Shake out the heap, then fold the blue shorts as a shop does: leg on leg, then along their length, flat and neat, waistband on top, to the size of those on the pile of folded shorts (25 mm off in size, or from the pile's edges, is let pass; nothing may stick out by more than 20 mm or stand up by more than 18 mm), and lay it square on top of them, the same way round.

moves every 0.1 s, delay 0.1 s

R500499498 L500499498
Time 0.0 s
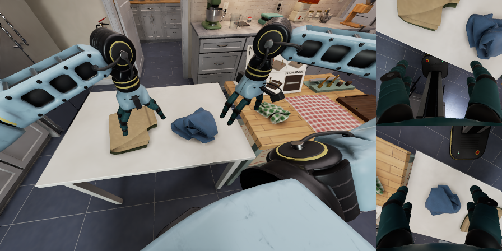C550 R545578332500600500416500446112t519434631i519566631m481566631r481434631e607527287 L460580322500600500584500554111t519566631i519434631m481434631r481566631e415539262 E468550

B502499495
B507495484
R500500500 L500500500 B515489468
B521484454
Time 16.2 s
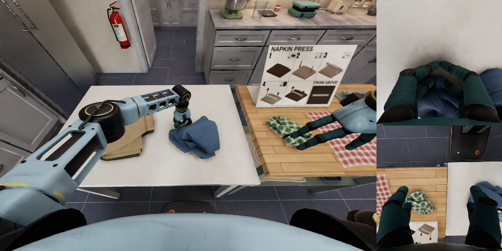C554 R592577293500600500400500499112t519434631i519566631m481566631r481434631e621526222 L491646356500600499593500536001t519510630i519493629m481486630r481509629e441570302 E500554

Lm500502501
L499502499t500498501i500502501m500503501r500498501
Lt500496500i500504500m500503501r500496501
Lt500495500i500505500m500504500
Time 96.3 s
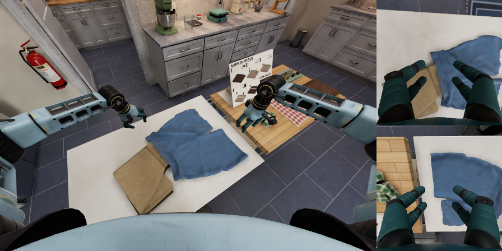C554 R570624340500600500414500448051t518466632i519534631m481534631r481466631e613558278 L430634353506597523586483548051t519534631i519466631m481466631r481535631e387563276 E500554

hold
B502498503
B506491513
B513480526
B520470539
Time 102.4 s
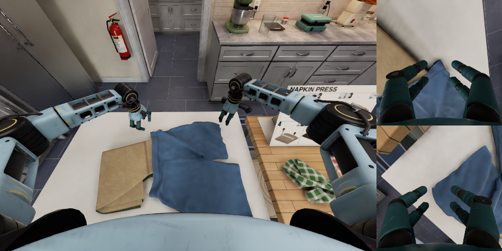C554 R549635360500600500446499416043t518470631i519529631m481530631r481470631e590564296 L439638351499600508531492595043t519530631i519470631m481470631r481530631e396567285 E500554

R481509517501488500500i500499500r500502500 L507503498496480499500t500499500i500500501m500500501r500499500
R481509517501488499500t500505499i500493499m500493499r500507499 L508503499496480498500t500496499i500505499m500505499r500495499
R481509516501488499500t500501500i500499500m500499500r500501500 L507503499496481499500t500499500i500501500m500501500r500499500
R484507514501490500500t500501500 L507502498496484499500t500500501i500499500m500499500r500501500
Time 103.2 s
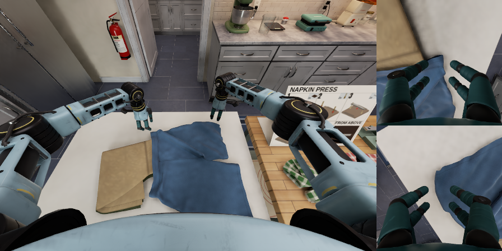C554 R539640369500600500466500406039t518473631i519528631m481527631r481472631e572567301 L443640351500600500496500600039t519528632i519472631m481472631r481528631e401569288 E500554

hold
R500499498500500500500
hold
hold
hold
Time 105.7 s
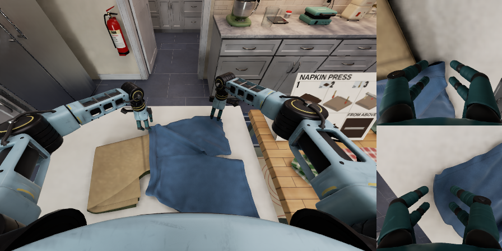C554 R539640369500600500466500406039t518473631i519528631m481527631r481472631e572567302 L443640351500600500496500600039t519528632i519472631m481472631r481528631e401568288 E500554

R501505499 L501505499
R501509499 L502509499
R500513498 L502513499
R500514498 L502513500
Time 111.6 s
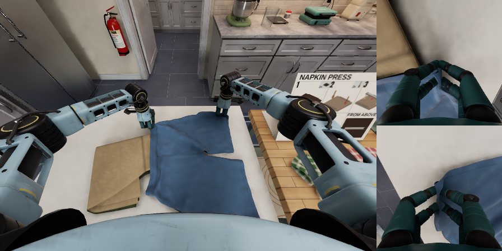C554 R545636369501600500486500401000t518491629i519506628m481509629r481493629e576565301 L446639350501600499500501600000t519504631i519495632m481493629r481508629e402569289 E500554

R510469495500491496500 L507484495500502498500
R509468493500491496500 L507484494500502498500
R508469492499491496500 L507484493500502498500
R508470491499491496500 L507485493500501497500
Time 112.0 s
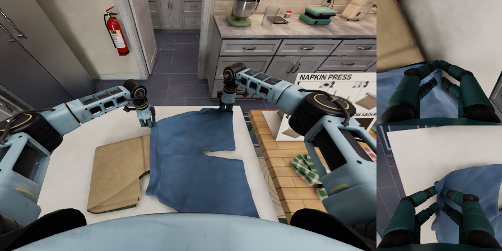C554 R549625368506600500497500400000t519491629i519506628m481509629r481493629e581559300 L449634348503600500502500600000t519504631i519495632m481493629r481508629e400567288 E500554

R506471491499493496500 L506486494
R506472490500495496500 L505487494500500497500
R505473489500498496500 L505487493499500497500
R505474486500500496500 L504487492499500497500
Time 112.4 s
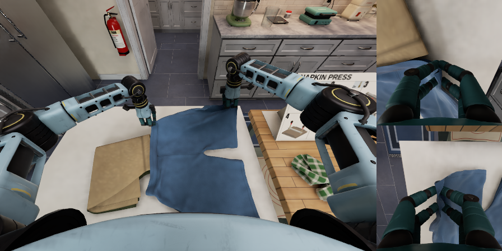C554 R551616365511599501504500400000t519491629i519506628m481509629r481493629e586555299 L451629346506600500502500600000t519504631i519495632m481493629r481508629e399566287 E500554

R505475484499501496500 L504487492500499497500
R505475482499500496500 L504488492500499497500
R505476480499500496500 L504488492500499497500
R504476478500500496500 L504488492500499497500
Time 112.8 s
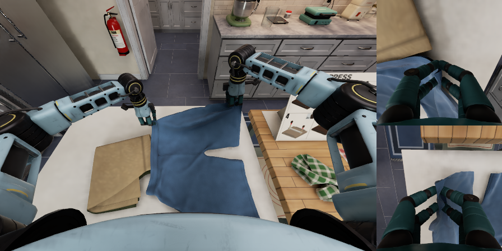C554 R553607359516599501504500400000t519491629i519506628m481509629r481493629e590551297 L452625344510600500501500600000t519504631i519495632m481493629r481508629e397565286 E500554

R504477476500501495500 L504488492500499497500
R503478474499501495500 L503489491500499497500
R502478473499501496500 L502490491499499497500
R502479471499501496500 L502490491499500497500
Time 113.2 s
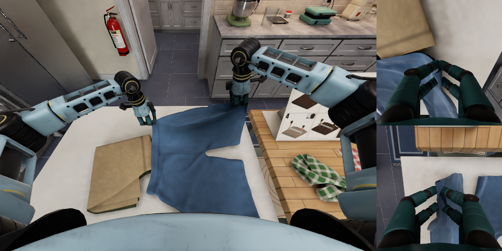C554 R554599351521598501503500400000t519491629i519506628m481509629r481493629e595547294 L454621341513599500500500600000t519504631i519495632m481493629r481508629e395564284 E500554

R502480471499501496500 L502491491500500497500
R502483474499500496500 L502492492500499497500
R501487478499500497500r500531479e505488495 L501494493
R500492486e501489498 L501496495
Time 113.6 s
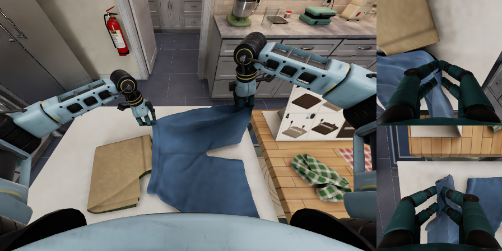C554 R555593342525597501503501400000t519491629i519506628m481509629r481493629e599544292 L454618339516599500499500600000t519504631i519495632m481493629r481508629e393563283 E500554

R500496493e499493500
Re499500501 L500499499
hold
hold
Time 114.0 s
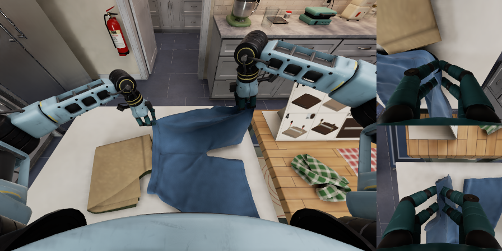C554 R555592341526597500503500400000t519491629i519506628m481509629r481493629e599543291 L454618338517599500499501600000t519504631i519495632m481493629r481508629e393563283 E500554

hold
hold
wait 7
B495500500
B484500500
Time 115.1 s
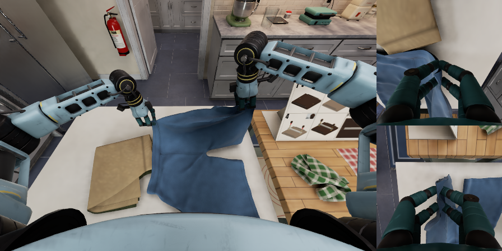C554 R555593341526597500503500400000t519491629i519506628m481509629r481493629e599543291 L454618338517599500499501600000t519504631i519495632m481493629r481508629e393563282 E500554

B470500500
B458500501
B448500501
B441500501
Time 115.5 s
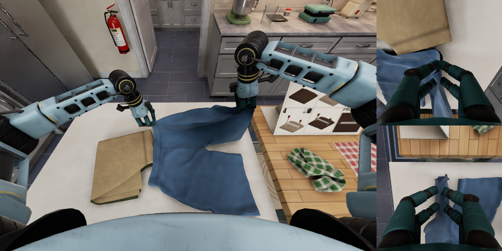C554 R555592340526597500503500400000t519491629i519506628m481509629r481493629e600543287 L454618337517599500499501600000t519504631i519495632m481493629r481508629e392563278 E500554

B439500500
B440500500
B445500501
B453500501
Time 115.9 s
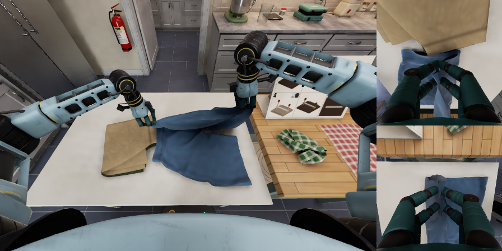C554 R555592341526597500503500400000t519491629i519506628m481509629r481493629e599543289 L454618339517599500499500600000t519504631i519495632m481493629r481508629e393563280 E500554

B465500500
B478500500
hold
hold
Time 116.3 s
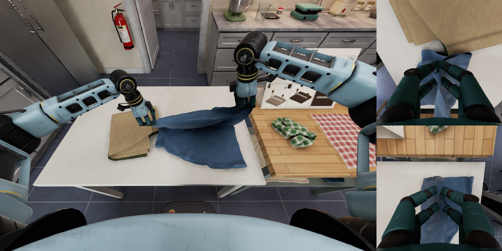C554 R555592342526597501503500400000t519491629i519506628m481509629r481493629e599544293 L454618340517599500499500600000t519504631i519495632m481493629r481508629e393563285 E500554

hold
hold
hold
hold
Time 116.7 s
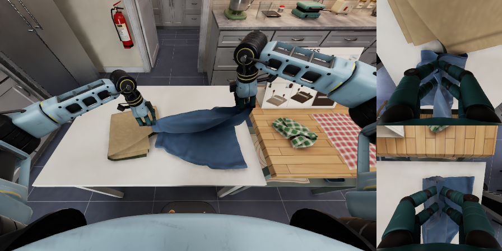C554 R555593341526597500503499400000t519491629i519506628m481509629r481493629e599543291 L454619338517599499499501600000t519504631i519495632m481493629r481508629e393563282 E500554

hold
hold
hold
hold
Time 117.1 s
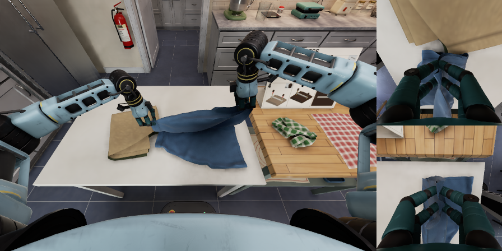C554 R555593341526597500503500400000t519491629i519506628m481509629r481493629e599543291 L454618339517599500499501600000t519504631i519495632m481493629r481508629e393563283 E500554

hold
hold
hold
hold
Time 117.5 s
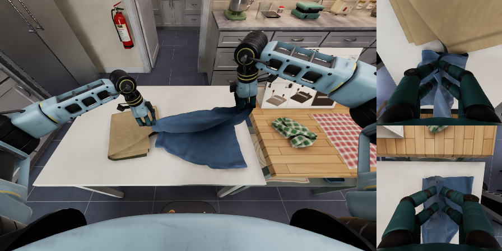C554 R555593341526597500503500400000t519491629i519506628m481509629r481493629e599543291 L454618339517599500499501600000t519504631i519495632m481493629r481508629e393563283 E500554

hold
R500500500 L500499500 B499500500
R500499502 L500499502 B497500500
R500499504 L500499504 B495500500
R500499506 L500499506 B493500500
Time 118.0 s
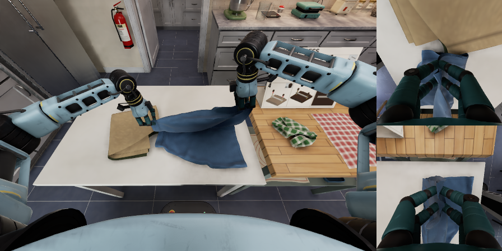C554 R555593342526597500503499400000t519491629i519506628m481509629r481493629e599543291 L454618339517599499499501600000t519504631i519495632m481493629r481508629e393563283 E500554

R500499508 L500499508 B491500500
R500499510 L500499511 B490500500
R500499512 L501499513 B489500500
R501500514 L500499515 B487500500
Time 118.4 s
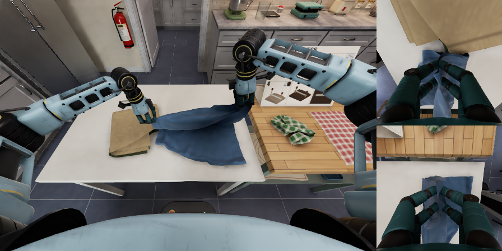C554 R554593346526597500503499400000t519491629i519506628m481509629r481493629e597543293 L454618343517599499499501600000t519504631i519495632m481493629r481508629e395563285 E500554

R500500516 L500500515 B486500500
R500499516 L500499516 B486500500
R500499517 L500499517 B485500500
R501499518 L500499519 B484500500
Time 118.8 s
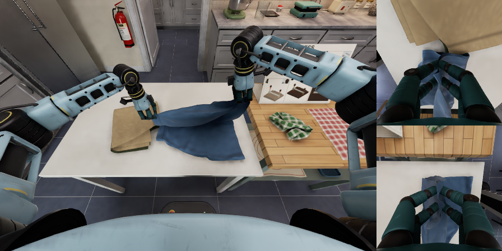C554 R554593352526597500503499400000t519491629i519506628m481509629r481493629e593543296 L454618349517599499499501600000t519504631i519495632m481493629r481508629e399563288 E500554

R500499518 L500499518 B483500500
R500499518 L500499518 B484500500
R500499518 L500499518 B484500500
R500499519 L500500519 B484500500
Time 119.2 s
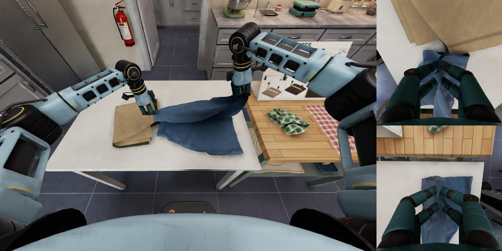C554 R554593359526597500503499400000t519491629i519506628m481509629r481493629e588543298 L454618356517599499499501600000t519504631i519495632m481493629r481508629e404563292 E500554

R500499518 L501500518 B485500500
R500499516 L500499516 B486500500
R501499515 L500499515 B487500500
R501499514 L500499514 B488500500
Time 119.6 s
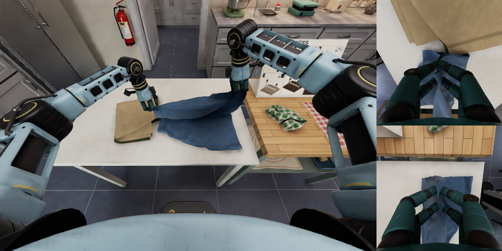C554 R554593365526597500503499400000t519491629i519506628m481509629r481493629e582543300 L454619363517599499499501600000t519504631i519495632m481493629r481508629e409563295 E500554

R500499512 L500499512 B489500500
R500500510 L500499510 B491500500
R500499508 L500499508 B493500500
R500499506 L500499506 B495500500
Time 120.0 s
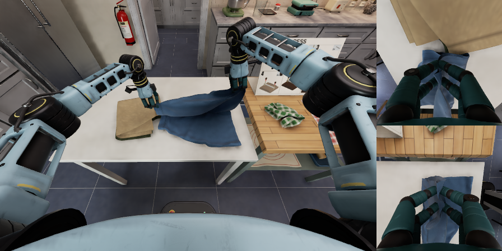C554 R554593369526597500503499400000t519491629i519506628m481509629r481493629e577543302 L454618367517599499499501600000t519504631i519495632m481493629r481508629e413562297 E500554

R500499504 L500499504 B496500500
L500499502
hold
hold
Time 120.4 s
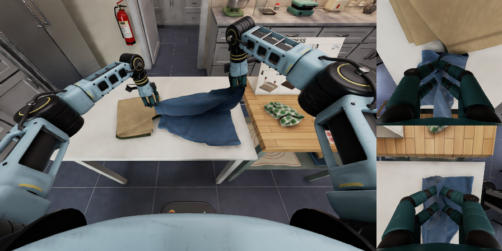C554 R554593371526597500503499400000t519491629i519506628m481509629r481493629e576543302 L454618368517599499499501600000t519504631i519495632m481493629r481508629e415562298 E500554

hold
hold
hold
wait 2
R501502494502500500500 L500501498502500500500
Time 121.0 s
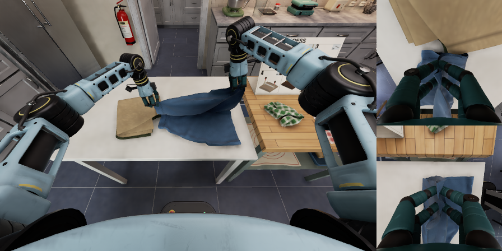C554 R554593371526597500503500400000t519491629i519506628m481509629r481493629e576543302 L454618368517599500499501600000t519504631i519495632m481493629r481508629e415562298 E500554

R501504488504500501500 L501502497504500500500
R501507481506500502500 L501504495507501501500
R502509476507499502500 L502505494509501501500
R502512474508499502500 L502506493510501501500
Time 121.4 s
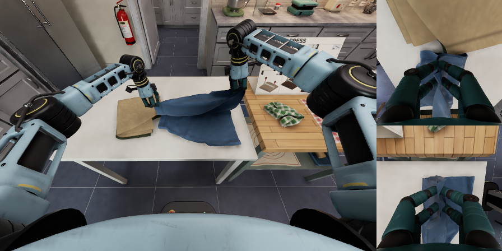C554 R554594367525597506503505400000t519491629i519506628m481509629r481493629e586544299 L454620368516599505500495600000t519504631i519495632m481493629r481508629e411563295 E500554

R502514473508500503500 L502506494510501500500
R502515474508500503500 L502508494510501500500
R502516475508500503500 L502508494510501501500
R502517476508500503500 L502508494511500501500
